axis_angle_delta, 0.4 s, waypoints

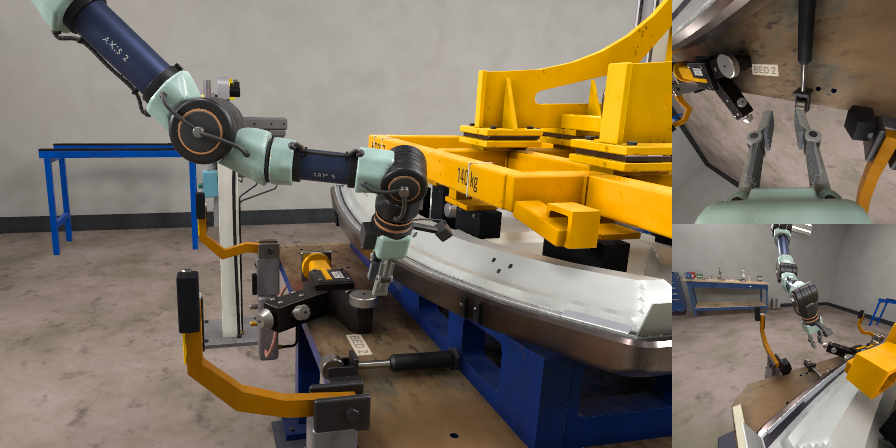R 527 -35 210, -1 47 -88, -2 -88 -47, 27. Base. Camera 244 -962 538, 21 95 -23, 98 -21 2

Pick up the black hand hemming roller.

position: 0.0 0.0 -9.6
